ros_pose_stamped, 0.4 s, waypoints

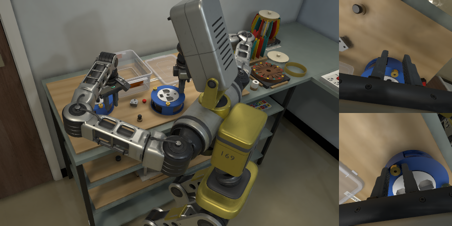R 297 -280 906, -1 0 -100, -60 80 0, 26. L 454 27 933, 0 0 -100, 25 97 0, 30. Base. Camera -172 693 1705, 35 -66 -66, -85 -52 7
right_pose: {position: {x: 0.2965, y: -0.2800, z: 0.9058}, orientation: {x: 0.315, y: -0.949, z: 0.001, w: 0.003}}
right_gripper: {position: 0.0256}
left_pose: {position: {x: 0.4539, y: 0.0275, z: 0.9334}, orientation: {x: 0.126, y: 0.992, z: 0.000, w: 0.000}}
left_gripper: {position: 0.0296}
base: {forward: 0.0000, left: 0.0000, turn_left: 0.000}

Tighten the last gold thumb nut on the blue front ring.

right_pose: {position: {x: 0.2964, y: -0.2800, z: 0.9060}, orientation: {x: 0.318, y: -0.948, z: 0.003, w: 0.001}}
